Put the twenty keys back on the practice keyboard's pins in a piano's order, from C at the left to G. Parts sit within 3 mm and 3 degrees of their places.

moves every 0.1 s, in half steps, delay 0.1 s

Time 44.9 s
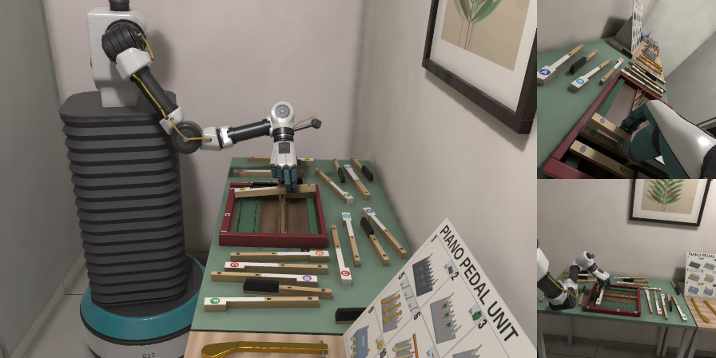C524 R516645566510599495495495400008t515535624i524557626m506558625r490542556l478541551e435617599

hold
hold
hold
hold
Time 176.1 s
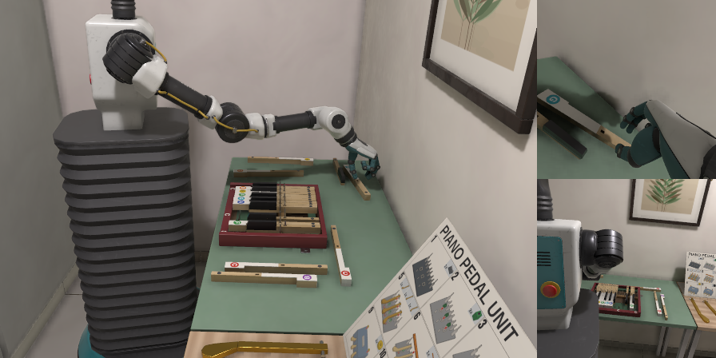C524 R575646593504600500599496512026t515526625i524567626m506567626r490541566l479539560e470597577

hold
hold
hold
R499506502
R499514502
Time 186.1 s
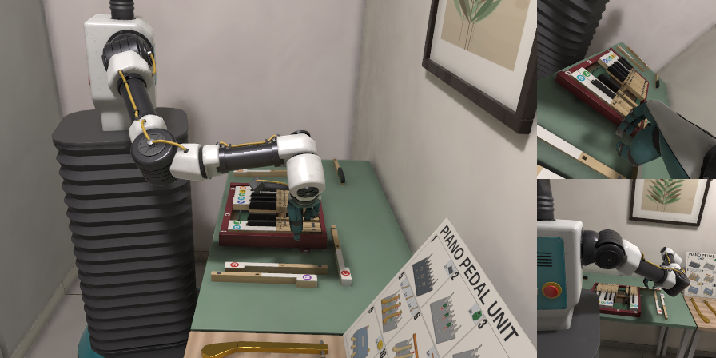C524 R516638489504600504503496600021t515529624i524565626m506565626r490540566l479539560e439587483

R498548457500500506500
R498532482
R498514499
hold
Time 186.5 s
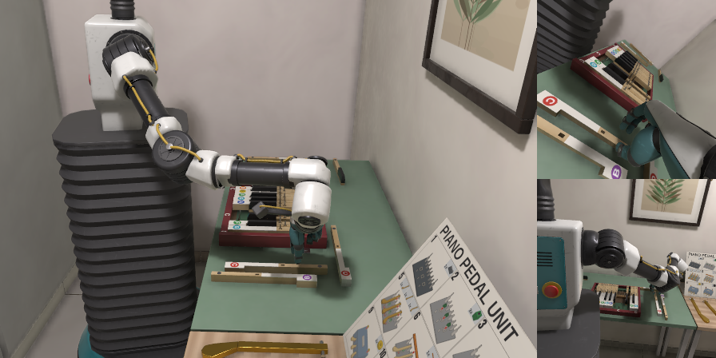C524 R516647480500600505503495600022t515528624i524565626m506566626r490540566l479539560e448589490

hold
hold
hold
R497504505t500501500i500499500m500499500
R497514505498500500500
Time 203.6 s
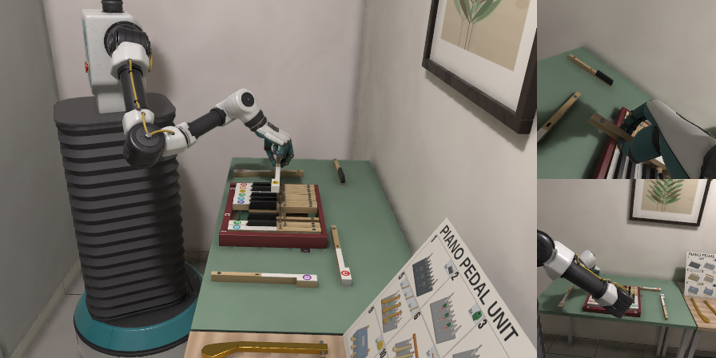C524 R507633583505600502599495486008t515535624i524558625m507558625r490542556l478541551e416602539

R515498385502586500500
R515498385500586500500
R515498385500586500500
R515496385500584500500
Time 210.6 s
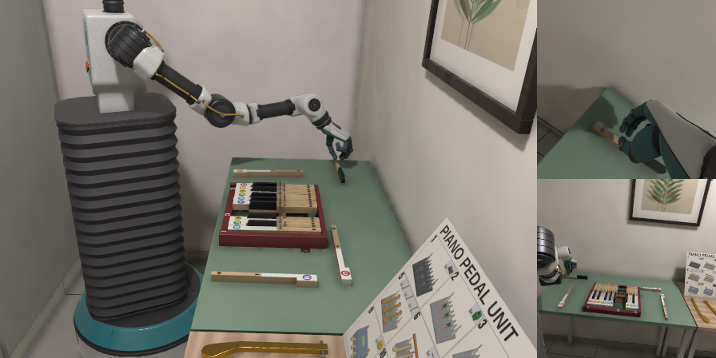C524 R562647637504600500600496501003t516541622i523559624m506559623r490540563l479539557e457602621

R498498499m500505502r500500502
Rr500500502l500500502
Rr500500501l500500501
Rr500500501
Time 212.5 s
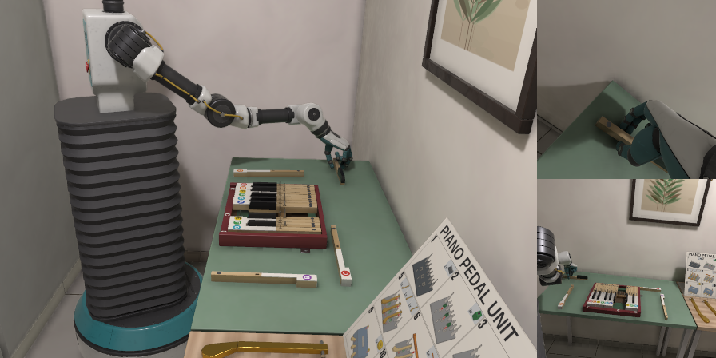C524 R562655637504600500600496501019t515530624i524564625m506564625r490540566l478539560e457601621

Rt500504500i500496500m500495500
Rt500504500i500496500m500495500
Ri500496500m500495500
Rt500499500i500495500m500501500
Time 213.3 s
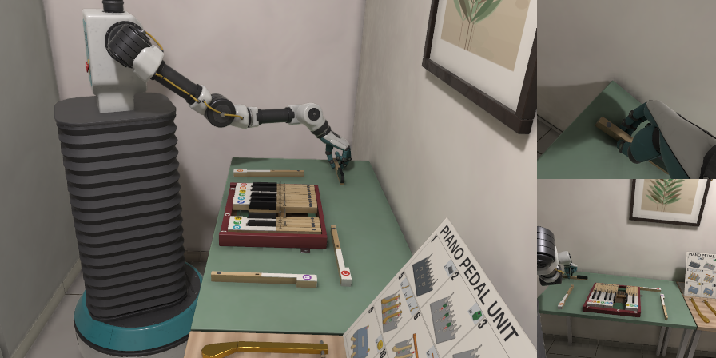C524 R562655637504600500600496501009t515534624i524558626m507558625r490540565l479539559e457601621

R498492500m499493497r500500497
R496482501r500500497l501500497
R497462503l500500498
R497436503r500500497l500500498
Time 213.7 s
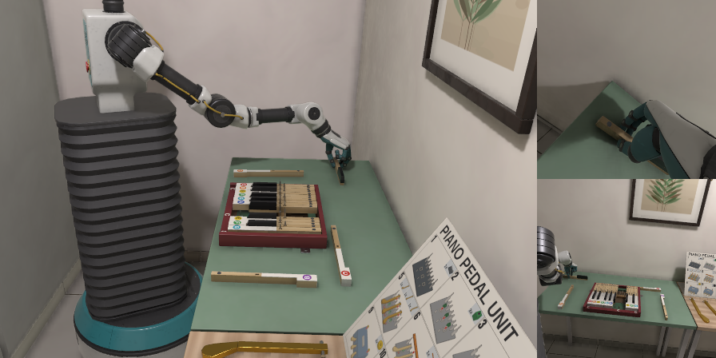C524 R562654637503600500600497501008t515535624i524558625m506558625r490540561l479539555e457601621

R499424502l500500498
R498428500
R498448500r500501498l500501498
R498472500
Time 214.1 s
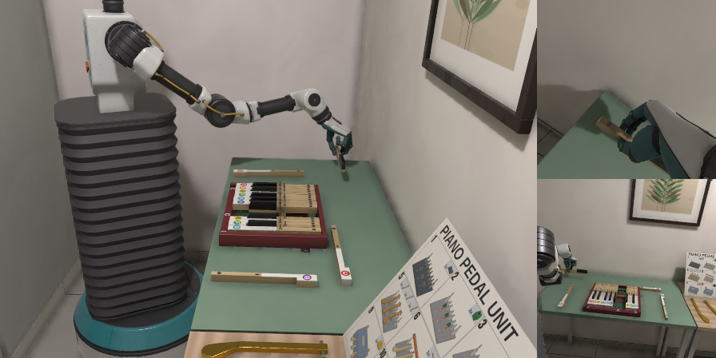C524 R562643637504600500600496501008t515535624i524558625m506558625r490540559l479540553e457601621

R498488500
Rr500501499l500501499
hold
R496492501
R495482495500502498500r499501499
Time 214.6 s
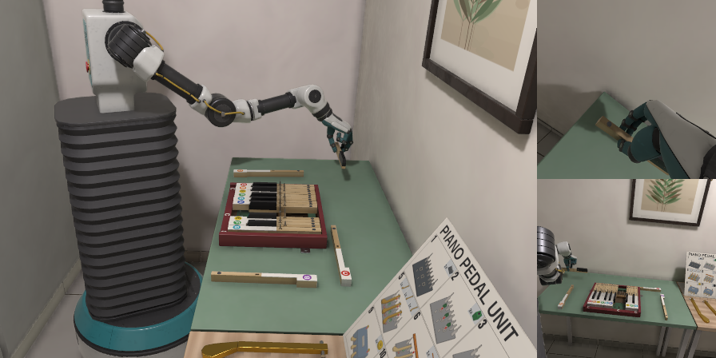C524 R562640637503600500600497501008t515535624i524558625m506558625r490542557l478541551e458601621

R490470484500508498500
R479462456500520500500
R466460428500532500500
R454472400500544500500
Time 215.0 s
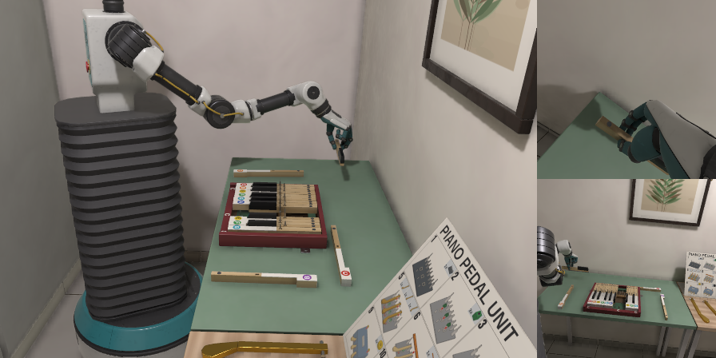C524 R560636633504600500600496495008t515535624i524558625m506558625r490542556l478541551e456603619

R448486383502552500500
R446496373502556500500
R445496371502558500500
R443496372500560500500
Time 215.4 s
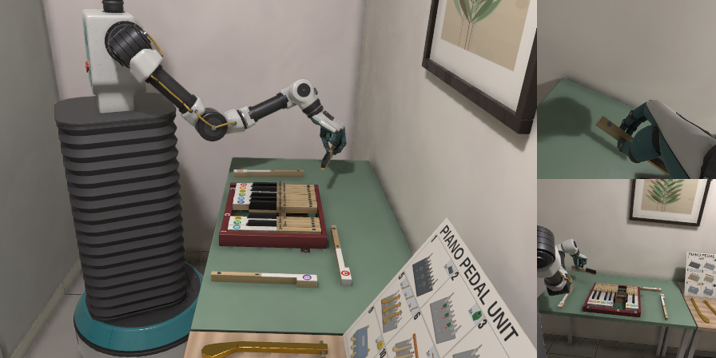C524 R552633612505600500593496464008t515535624i524558625m506558625r490542556l478541551e451611608

R443496372500558498500
R443496372500558498500
R445496371500558500500
R445496371500558500500
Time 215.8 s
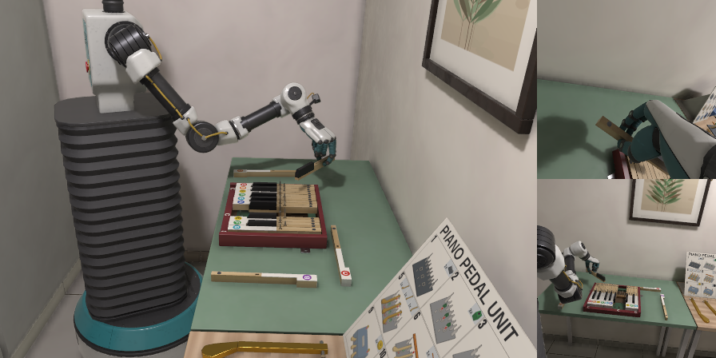C524 R541633588506600499573495432008t515535624i524558625m506558625r490542556l478541551e446615593

R445496371500558500500
R443496372500558498500
R443494372500558498500
R444494376500556498500
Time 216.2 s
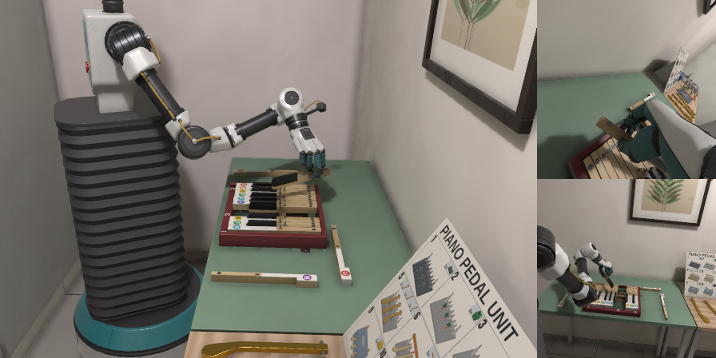C524 R531633563506600497542495409008t515535624i524558625m506558625r490542556l478541551e442613575

R448496381500554498500
R458510405500544500500
R467522428500534500500
R482526459500520500500
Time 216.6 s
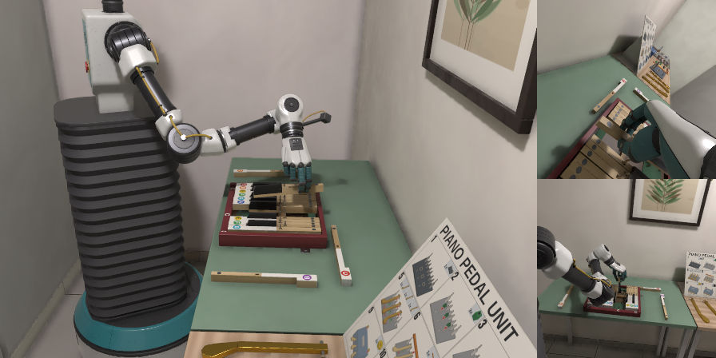C524 R521633540506600495508495400008t515535624i524558625m506558625r490542556l478541551e438607558

R492520484
R496512499
hold
hold
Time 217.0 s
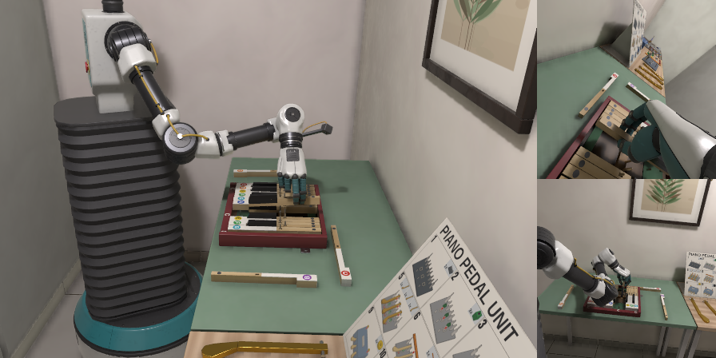C524 R519638534505600495499495400008t515535624i524558625m506558625r490542556l478541551e437606556

Ri499493497
hold
hold
R498504500498502500500
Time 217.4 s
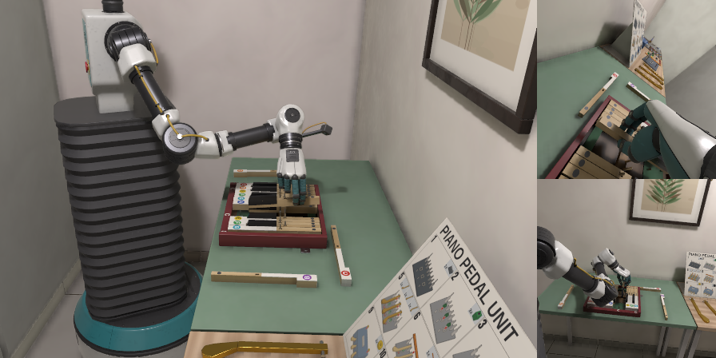C524 R519638535505600495499495400008t515535624i524558625m506558625r490542556l478541551e437606556

R498510500499502502500
R498514500
R498510500
R497510503500500498500
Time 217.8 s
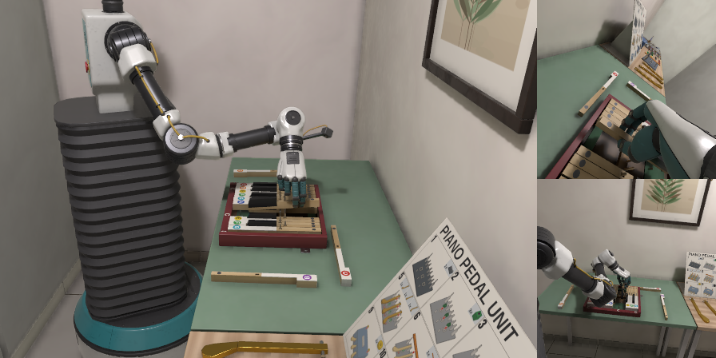C524 R519640534504600494499494400008t515535624i524557625m506558625r490542556l478541551e437607557

R496510501500500494500
R494510501500500492500
R496508501500500490500
R496506501500500492500
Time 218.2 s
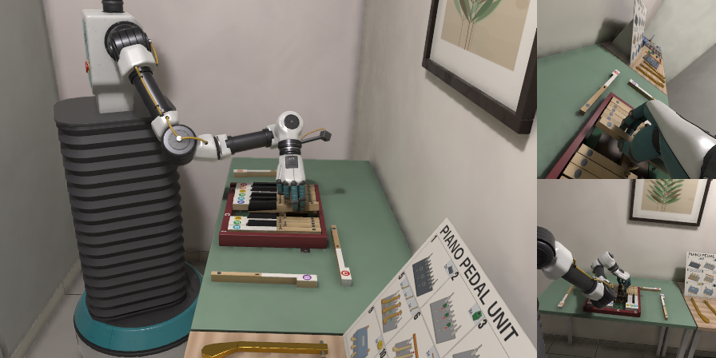C524 R519643534507600494499495400008t515535624i524558625m506557625r490542556l478541551e435608557

R496504501500500494500
R496502501499500494500
R497504503499500494500
hold
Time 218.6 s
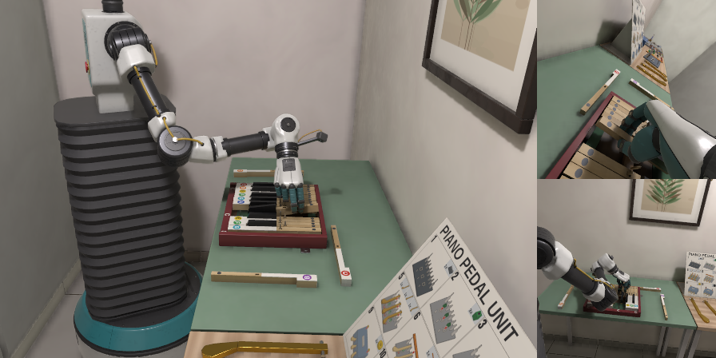C524 R519645534512599494498494400008t515535624i524558625m506557625r490542556l478541551e433608555

hold
hold
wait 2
Rt501507498i499497499m500496498
R498496500t500501500i500499500m500499500
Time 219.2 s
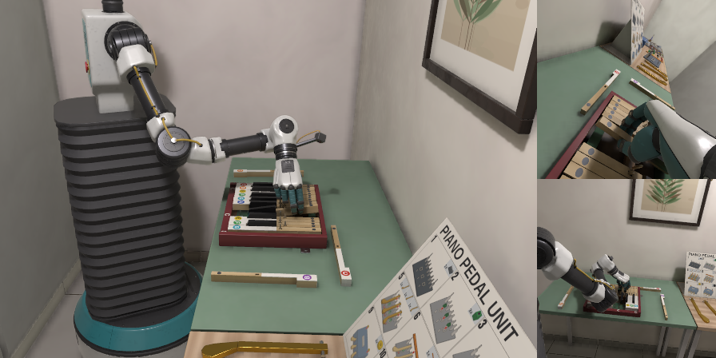C524 R519645535513599494498494400008t515535624i524558625m506557625r490542556l478541551e432609555

Rt500498500i500502500m500502500
Rt500497500i500503500m500503500
hold
Rt500499500m500503500r500500501
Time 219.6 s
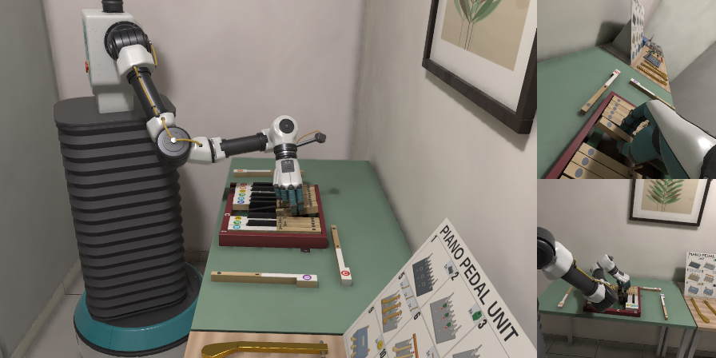C524 R519645534513599494498494400012t515532624i524560625m506559625r490542556l478541551e432609555

Ri500501500r500498503l501498503
Ri500501500r500498506l501498505
R498488500r500499504l500499504
R499474502l500500502
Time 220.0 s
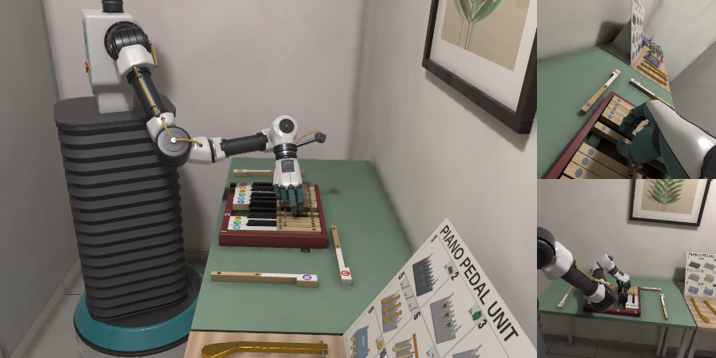C524 R519645534513599494498494400016t515531624i524561625m506562625r490541559l479540554e432609555

R498456507500496500500t500498500i500503500m500502500r500500502l500500502
R497446513500486500500
R497454528500470500500r500500502
R495474547500448502500r500500502l501500502
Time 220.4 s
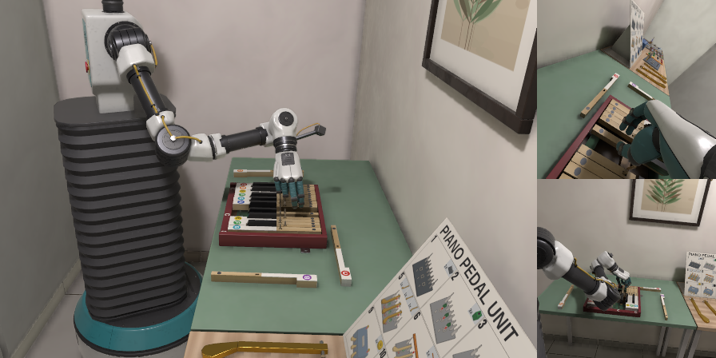C524 R518639535513599495501494400019t515530624i524564625m506564625r490541563l478539557e432606552

R494490565499430502500r500500502
R493496578499416504500r500500502
R492496582499412504500l500500501
R492496584499410504500
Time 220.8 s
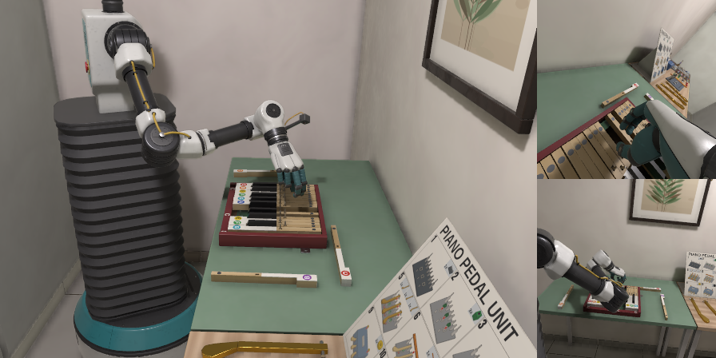C524 R518636546513599499542494409020t515530624i524565625m506564625r490541565l479539559e424602543

R495498586499410502500
R495498586499410502500
R495498588499410502500
R495498586499412502500
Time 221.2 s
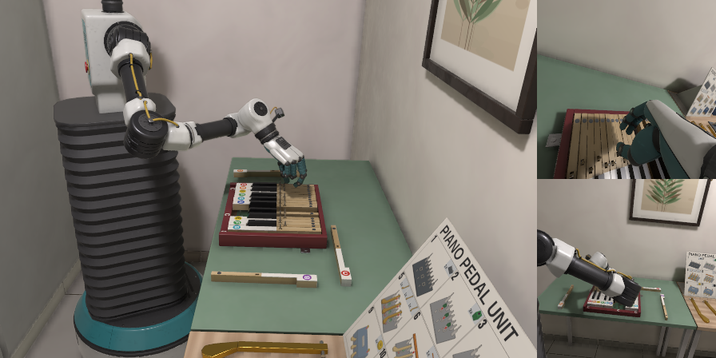C524 R516636562509599504586494449020t515530624i524565625m506564625r490541566l478539559e420590531

R497498585499412502500
R498498583498412500500
R498496583498414499500
R498496581498416499500
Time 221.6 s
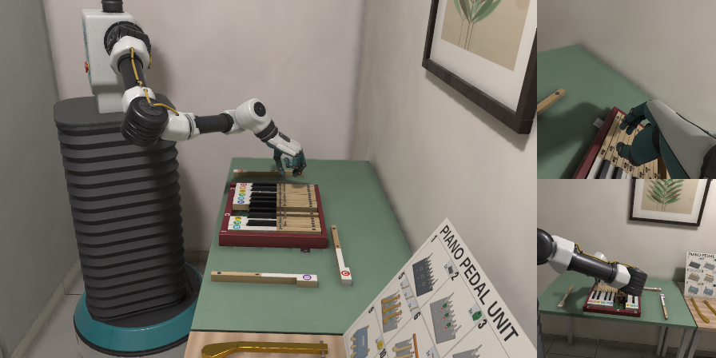C524 R515636578504600506600496504020t515530624i524565625m506564625r490541566l478539559e421582528

R497496579498418499500
R497498579498416499500
R496498581498414499500
R496498581497412497500
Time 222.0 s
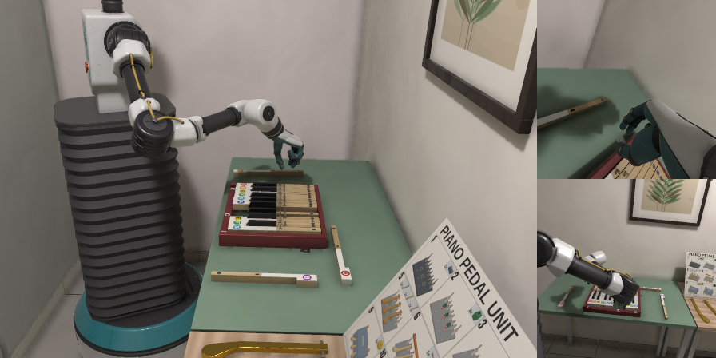C524 R514636593501600506583496556020t515530624i524565625m506564625r490541566l478539559e424594536

R495498586497410497500
R493502586497410497500
R494510582497414497500t500501500m500499500
R494534567499428496500t501505499i499498500m500497499l501500499
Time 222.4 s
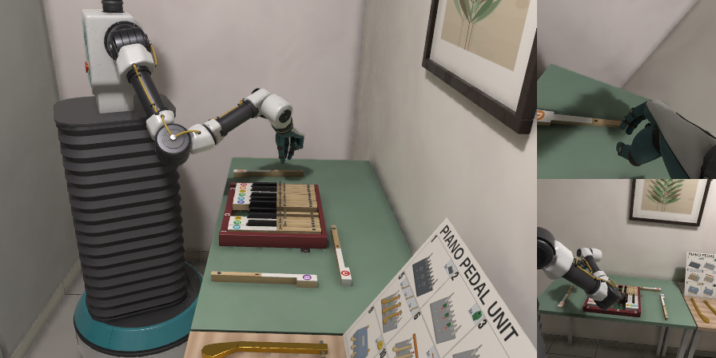C524 R513637609500600505538496592020t515530624i524565625m506564625r490541566l478539559e434608555

R494552551499444496500t500501500i500499500m500499500l501500500
R495550530500466498500t501505499i500498500m500498499
R495532514500484498500t500499500i500501500m500501500
R497514503t500504499i500498499m500498499r500500499
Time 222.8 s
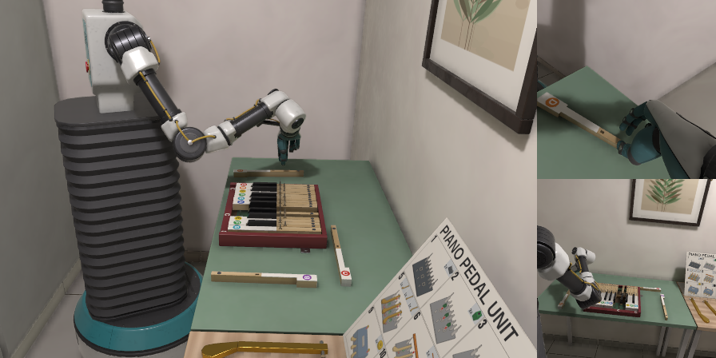C524 R512645620500600504499496600016t515532624i524563625m506562625r490541566l479539559e440614574

Rt500498501i500499500m500500501r500499500
R498498500500500500500
Rr500500501
Rt500499500
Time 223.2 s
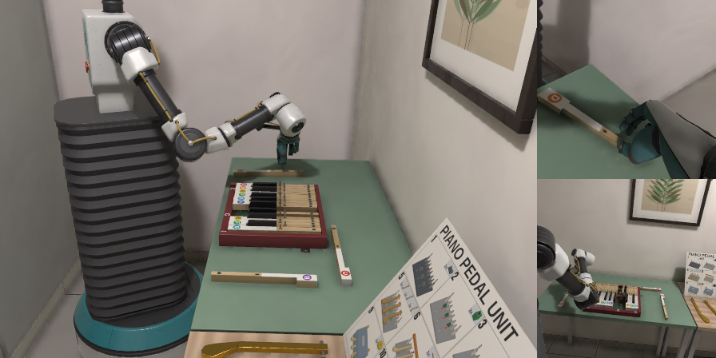C524 R512647620500600504497496600015t515532624i524562625m506562625r490540566l479539559e440615575

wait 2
Rt500499500i500501500m500501500
R499504502t500498500i500502500m500502500
R499512502t500498500
R499522504498500500500
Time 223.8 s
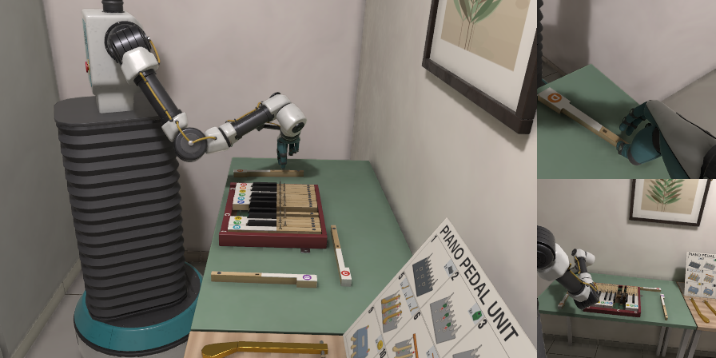C524 R512648620500600504497496600017t515531624i524563625m506563626r490540566l479539559e440615575

R499528502
R499528502
R498522500
R498512500
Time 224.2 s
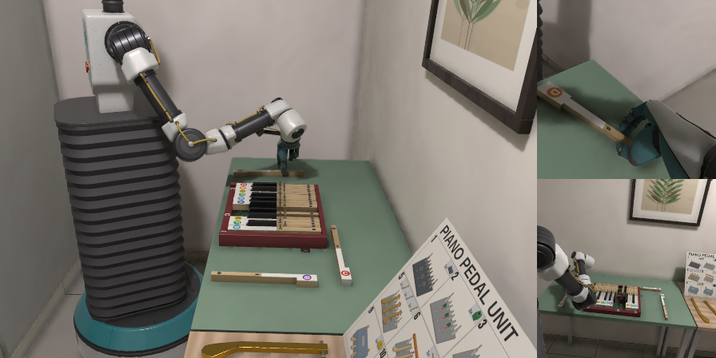C524 R512653620500600503497497600020t515529624i524564625m506564626r490540566l479539559e440616578

R498506500
hold
hold
hold
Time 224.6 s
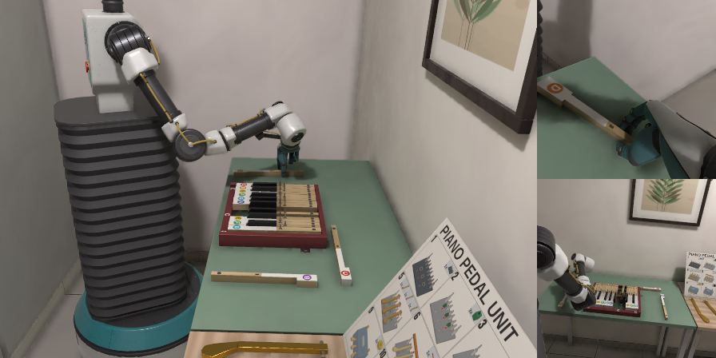C524 R512655620500600503497497600020t515529624i524564625m506564626r490540566l479539559e439617579

Rt500505500i500496500m500494500
hold
Rt500505500i500495500m500494499
Rt500505500i500495500m500494499
Rt500499500i500495500m500499499
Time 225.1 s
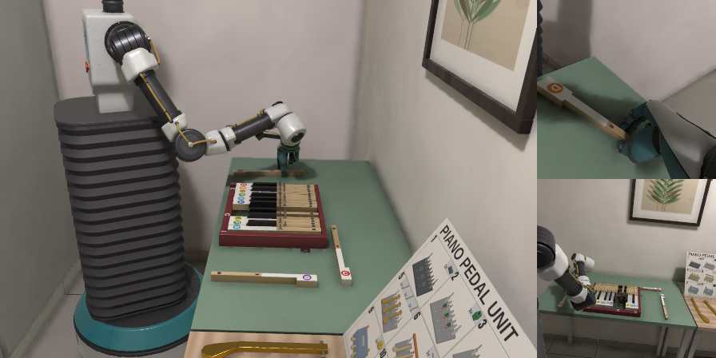C524 R512655620500600503497497600012t515533625i524560625m506559626r490540566l479539559e439617579

Rt500502499i500499500m500499499
Rt501509497i499498499m500497498r500500499l500500499
Rt501515496i499497498m500495498r500500497l500500497
Rt501516495i499494497m499493497
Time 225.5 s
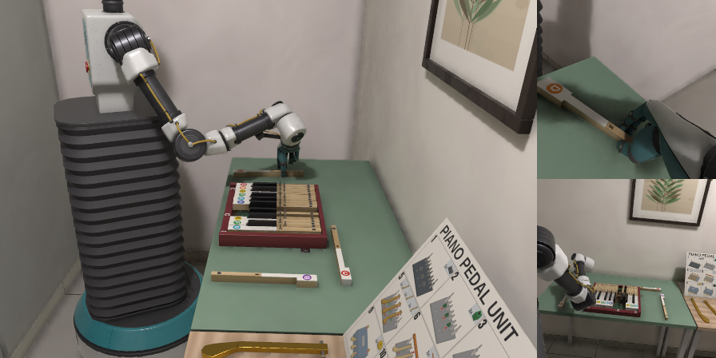C524 R512655620500600503497497600010t515533625i524558626m506558625r490540566l479539559e439617579

Rr500500497l501500497
R498492500i499493498m499492497r500500497l501501498
R498482500l501501498
R498464500r500500497l500500498
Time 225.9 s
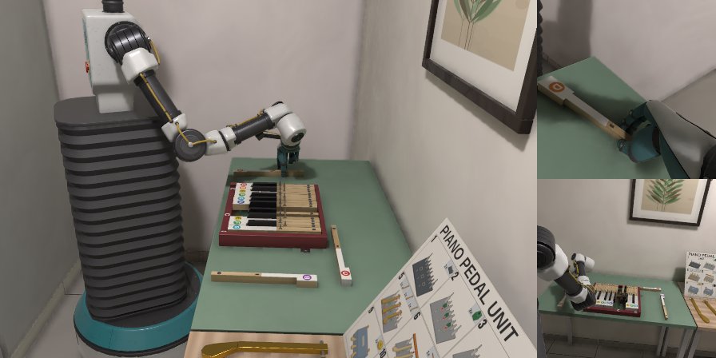C524 R512655620500600503497497600008t515535624i524559625m506558625r490540562l479540556e439617578

R497442503
R497424503r500501497l500500498
R497410503
R498414500
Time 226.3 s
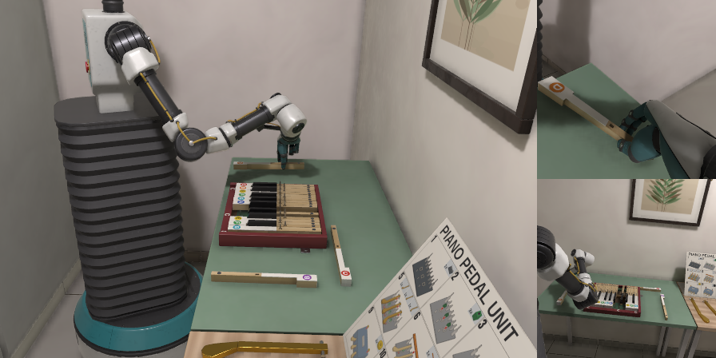C524 R512646620500600503497497600008t515535624i524558625m506558625r490540559l479540553e441615576

R498430500r500501498l500501499
R498456500
R496478501
Rm500493497r499501499l500501499
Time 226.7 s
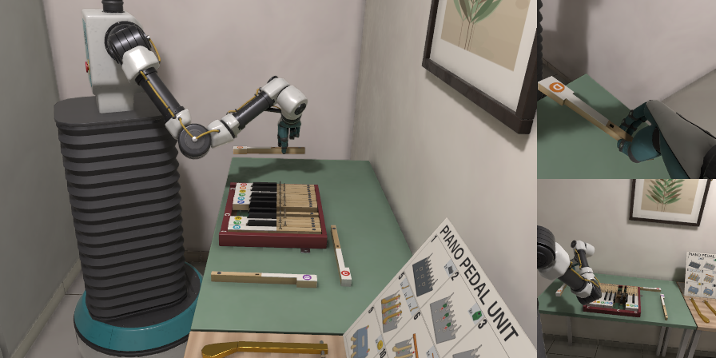C524 R512633620500600503497497600008t515535624i524558625m506558625r490542557l478541552e444611573

R499496502
hold
B500499499
B501495490
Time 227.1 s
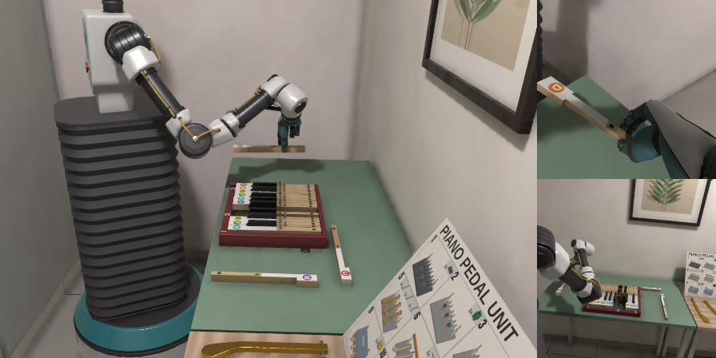C524 R512633620500600503497497600008t515535624i524558625m506558625r490542556l478542551e444611573

B502486474
B503476456
B504467442
B504462433
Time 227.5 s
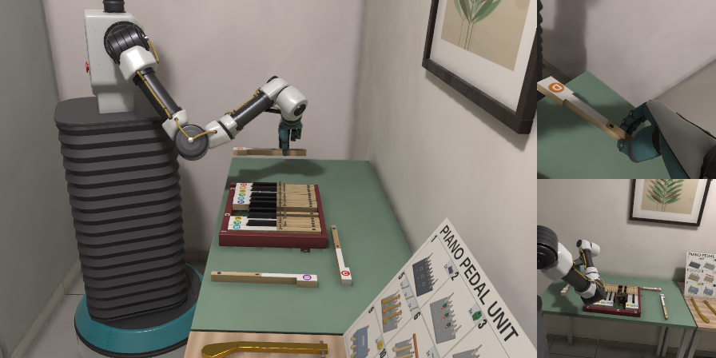C524 R513632608500600503504497600008t515535624i524558625m506558625r490542556l478542551e443611565

B504461431
B504464436
B504471447
B503480462
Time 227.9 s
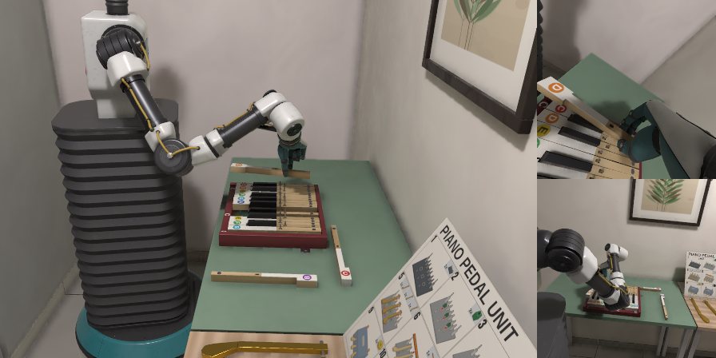C524 R512633567501600504522496597008t515535624i524558625m506558625r490542556l478542551e434611539

B501490481
hold
hold
hold
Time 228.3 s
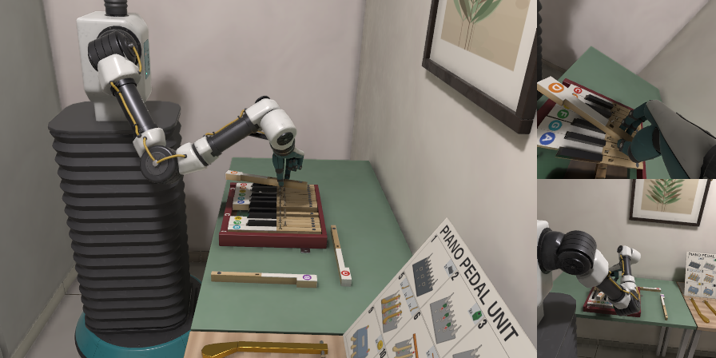C524 R509633553501600503529496596008t515535624i524558625m506558625r489542556l478542551e430611531

hold
hold
hold
hold
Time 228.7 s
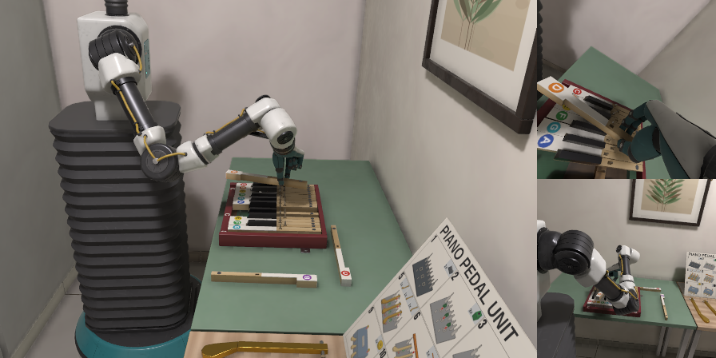C524 R509633554501600503529497596008t515535624i524558625m506558625r490542556l478542551e430611531

hold
R500496498500498500500
R503496487500494500500
R510496465500486498500
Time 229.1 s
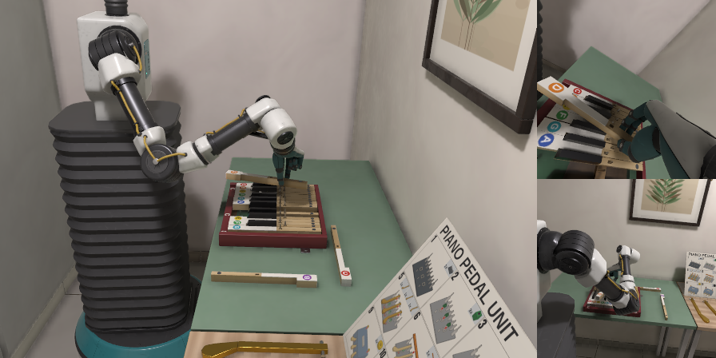C524 R509633554501600503529497596008t515535624i524558625m506558625r489542556l478542551e430611531

R515496443497478497500
R519498421497472497500
R522500414497470497500
R520512425497472497500
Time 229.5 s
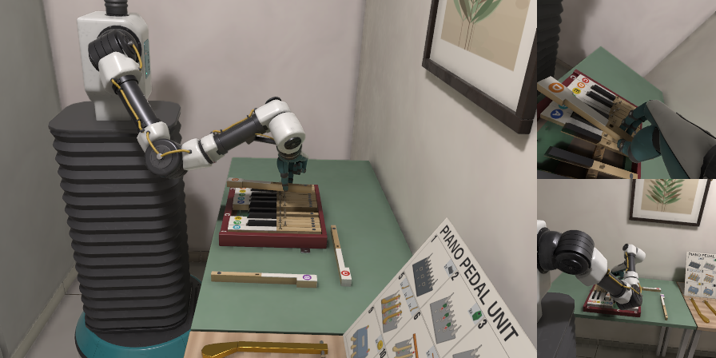C524 R512633544502600502516497599008t515535624i524558625m506558625r490542556l478542551e435606528

R516524447497478497500
R507526471
R500518490
R498506499500498500500
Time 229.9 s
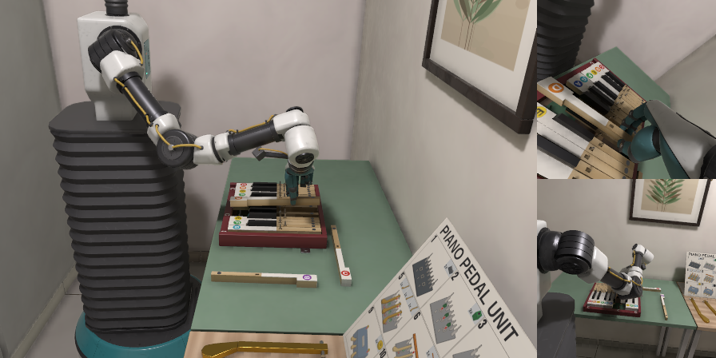C524 R516637532503600502501498600008t515535624i524558625m506558625r490542556l478542551e442600529

hold
R499496502500500500500
hold
hold
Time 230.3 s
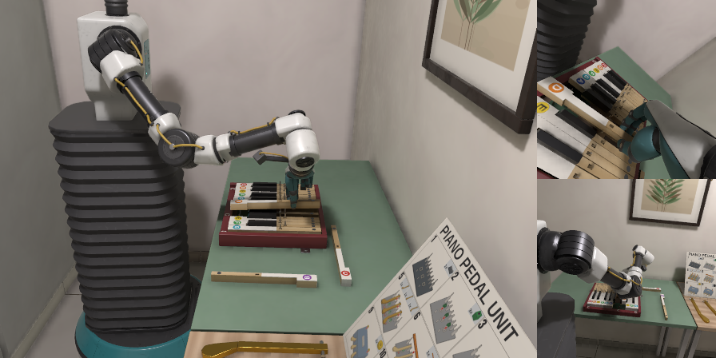C524 R516639531503600502500498600008t515535624i524558625m506558625r490542556l478542551e443600529

hold
R496502501
R496508501500502498500
R496514501i498492497r500501500
R497510503
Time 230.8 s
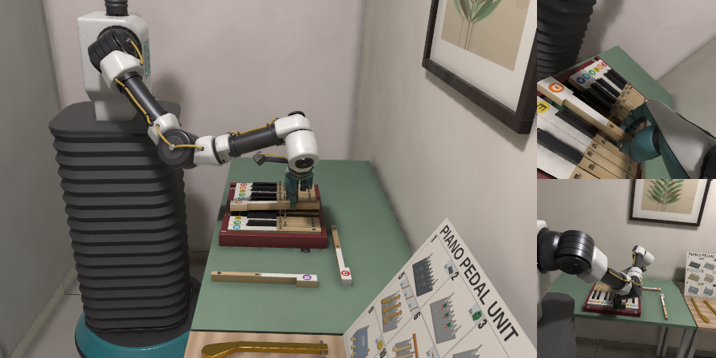C524 R515640531504600502501498600008t515535624i524558625m506558625r489542556l478542551e442601529

R497508503500500498500
R497506503499500494500
R496506501500500492500
R496504501500500492500
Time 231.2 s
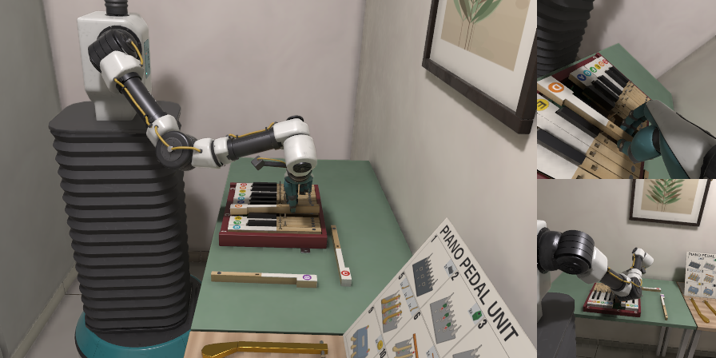C524 R515642531505600502502498600008t515535624i523558625m506558625r490543556l478542551e441602529

R496502501
hold
R497502503499500496500
R497502503500498494500
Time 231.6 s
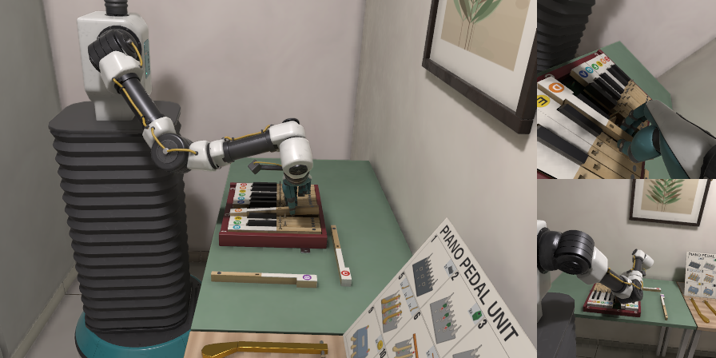C524 R515644531509600502502498600008t515535624i523558625m506558625r490543556l478542551e438603528

R497502503
hold
hold
hold
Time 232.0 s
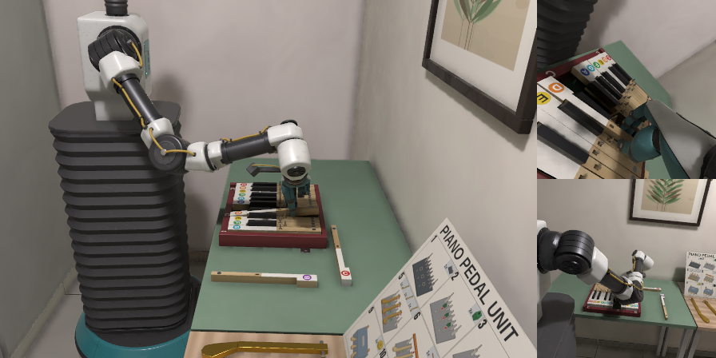C524 R515645531512599502501498600008t515535624i523558625m506558625r490543556l478542551e437603528

hold
Rt500507498i500496499m500496499
Rt501500500i500500501m500499500
Rt500498500i500502500m500502500
Rt500497500i499504500m500504500
